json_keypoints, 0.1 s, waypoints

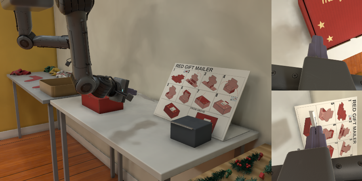R 327 -375 160, 91 30 -28, 28 2 96, 0. L 345 119 150, 20 -29 -93, -49 -86 16, 0. Base. Camera -269 -1239 392, 57 80 -21, 82 -58 0
{"right": {"points": [217.6, -411.5, 193.6, 324.1, -375.3, 150.7, 329.9, -374.9, 170.0]}, "left": {"points": [320.3, 153.9, 261.7, 339.6, 110.2, 151.2, 349.5, 127.3, 147.9]}, "base": [0.0, 0.0, 0.000]}

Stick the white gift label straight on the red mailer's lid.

{"right": {"points": [211.1, -274.0, 189.4, 319.2, -238.6, 149.9, 324.4, -238.3, 169.6]}, "left": {"points": [341.6, 128.9, 256.8, 363.3, 78.3, 149.7, 371.2, 96.0, 144.8]}, "base": [0.0, -0.1, 0.000]}
